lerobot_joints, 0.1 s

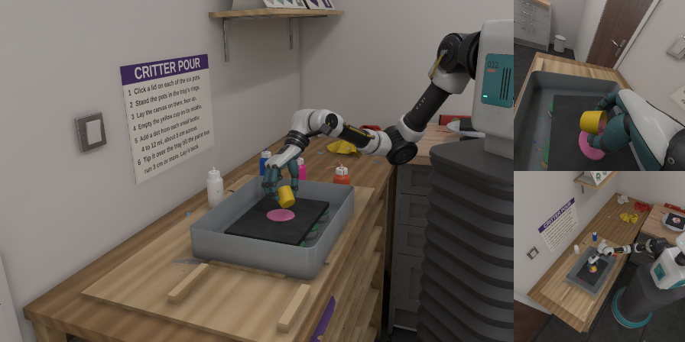R joints 5 32 116 47 -71 5, 474 -273 133, 8 26 -96, 96 25 14, 40, tips 15 18 124, 24 73 125, 6 72 125, -10 43 56, -22 42 50. Torso joints 445. Base. Camera 847 756 568, -27 -91 -32, -95 30 -4
{"j1.pos": 5.2, "j2.pos": 32.2, "j3.pos": 115.6, "j4.pos": 47.3, "j5.pos": -70.7, "j6.pos": 4.9, "grip.pos": 42, "thumb_x.pos": 15.5, "thumb_y.pos": 17.6, "thumb_z.pos": 124.3, "index_x.pos": 23.9, "index_y.pos": 73.1, "index_z.pos": 125.1, "middle_x.pos": 6.4, "middle_y.pos": 72.4, "middle_z.pos": 125.2, "ring_x.pos": -9.8, "ring_y.pos": 43.5, "ring_z.pos": 55.6, "little_x.pos": -22.1, "little_y.pos": 41.7, "little_z.pos": 50.4, "t1.pos": 445.0, "forward.pos": 0.0, "left.pos": 0.0, "turn_left.pos": 0.0}

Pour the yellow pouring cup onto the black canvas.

{"j1.pos": 7.4, "j2.pos": 21.0, "j3.pos": 118.4, "j4.pos": 26.4, "j5.pos": -80.4, "j6.pos": -5.4, "grip.pos": 26, "thumb_x.pos": 16.2, "thumb_y.pos": 26.9, "thumb_z.pos": 122.6, "index_x.pos": 23.2, "index_y.pos": 69.4, "index_z.pos": 124.6, "middle_x.pos": 6.3, "middle_y.pos": 68.0, "middle_z.pos": 124.2, "ring_x.pos": -9.9, "ring_y.pos": 42.8, "ring_z.pos": 55.8, "little_x.pos": -21.5, "little_y.pos": 41.3, "little_z.pos": 51.3, "t1.pos": 445.0, "forward.pos": 0.0, "left.pos": 0.1, "turn_left.pos": 0.0}
